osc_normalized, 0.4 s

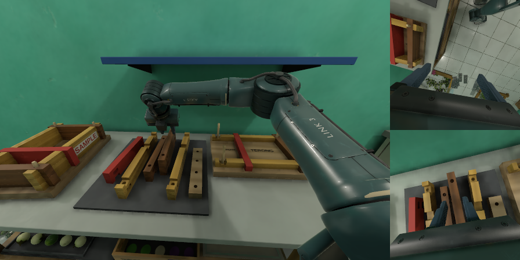R 618 -127 969, 48 -22 -85, -42 -91 0, 36. L 400 422 1156, 0 -1 -100, -94 34 0, 110. Base. Camera 113 -36 1239, 81 -34 -47, -39 -92 0

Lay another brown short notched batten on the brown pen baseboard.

[0.002, -0.001, -0.202, 0.000, 0.000, 0.000, 0.34, 0.000, 0.000, 0.000, 0.000, 0.000, 0.000, -1.00, 0.000, 0.000, 0.000]
